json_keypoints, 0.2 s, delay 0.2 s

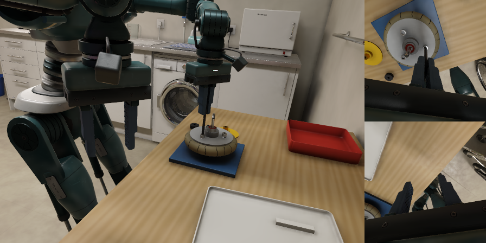R 307 -410 182, 0 0 -100, -77 -64 1, 49. L 425 -103 147, -1 0 -100, -72 -69 1, 5. Base. Camera 463 -737 371, -14 91 -38, 98 17 6
{"right": {"points": [307.5, -409.9, 302.4, 333.5, -388.4, 182.2, 280.5, -432.1, 182.5]}, "left": {"points": [426.1, -102.3, 267.4, 416.3, -111.4, 147.5, 434.5, -93.8, 147.4]}, "base": [0.0, 0.0, 0.000]}

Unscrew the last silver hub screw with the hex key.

{"left": {"points": [426.2, -101.8, 263.2, 418.2, -109.2, 143.3, 432.6, -95.3, 143.1]}, "base": [0.1, 0.0, 0.000]}
